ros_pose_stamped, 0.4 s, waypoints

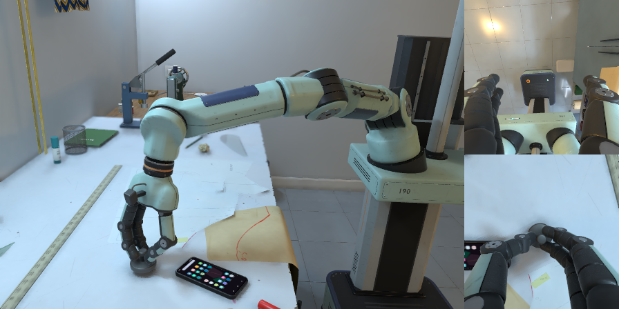R 516 -869 46, 12 -17 -98, -50 -86 9, 5, tips 0 -20 175, 15 9 178, -15 7 177. L 527 -73 295, 0 0 -100, 0 -100 0, 152, tips 0 92 177, 15 -91 178, -15 -91 178. Camera 1205 -692 526, -94 0 -35, -1 100 4
right_pose: {position: {x: 0.5160, y: -0.8691, z: 0.0458}, orientation: {x: 0.962, y: -0.252, z: 0.081, w: 0.069}}
right_gripper: {position: 0.0054}
right_thumb: {thumb_x: 0.0000, thumb_y: -0.0200, thumb_z: 0.1755}
right_index: {index_x: 0.0152, index_y: 0.0093, index_z: 0.1776}
right_middle: {middle_x: -0.0152, middle_y: 0.0065, middle_z: 0.1766}
left_pose: {position: {x: 0.5272, y: -0.0734, z: 0.2950}, orientation: {x: -1.000, y: 0.000, z: 0.000, w: 0.000}}
left_gripper: {position: 0.1523}
left_thumb: {thumb_x: 0.0000, thumb_y: 0.0920, thumb_z: 0.1766}
left_index: {index_x: 0.0152, index_y: -0.0906, index_z: 0.1780}
left_middle: {middle_x: -0.0152, middle_y: -0.0906, middle_z: 0.1780}

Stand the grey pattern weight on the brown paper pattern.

right_pose: {position: {x: 0.5162, y: -0.8687, z: 0.0729}, orientation: {x: 0.962, y: -0.252, z: 0.081, w: 0.069}}
right_gripper: {position: 0.0000}
right_thumb: {thumb_x: 0.0000, thumb_y: 0.0037, thumb_z: 0.1640}
right_index: {index_x: 0.0152, index_y: -0.0112, index_z: 0.1671}
right_middle: {middle_x: -0.0152, middle_y: -0.0100, middle_z: 0.1683}
left_pose: {position: {x: 0.5271, y: -0.0729, z: 0.2951}, orientation: {x: -1.000, y: 0.000, z: 0.000, w: 0.000}}
